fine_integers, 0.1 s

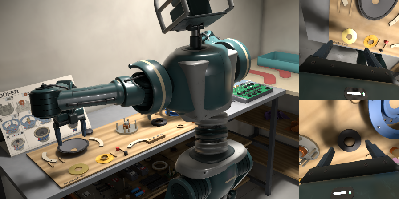R 457 -172 56, 0 -1 -100, -26 -96 1, 96. L 363 359 156, 0 0 -100, 0 -100 0, 96. Base. Camera -816 885 776, 73 -58 -36, -63 -77 -6
45697,-17207,5565,31038,-4185,-57,9608,36291,35877,15587,31403,-72,64,9600,0,0,0

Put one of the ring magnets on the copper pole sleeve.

45792,-17238,5165,31030,-4190,-62,9608,36289,35851,15613,31406,-75,67,9600,-7,-4,0
